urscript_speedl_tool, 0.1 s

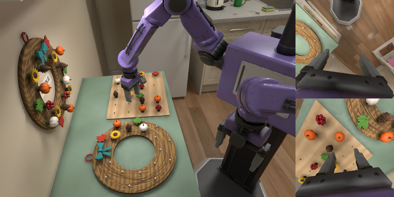R -104 634 781, 0 100 -1, -57 -1 -82, 58. L 225 485 327, 0 100 0, 67 0 -74, 94. Base. Camera 738, -3 64 77, 100 5 0

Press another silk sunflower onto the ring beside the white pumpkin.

speedl(in_tool([-0.191, -0.144, 0.045, 0.00, 0.00, 0.00]), a=5) # right
rq_move(99) # right
speedl(in_tool([0.000, 0.000, 0.000, 0.00, 0.00, 0.00]), a=5) # left
rq_move(0) # left
set_base([0.000, 0.000, 0.00])
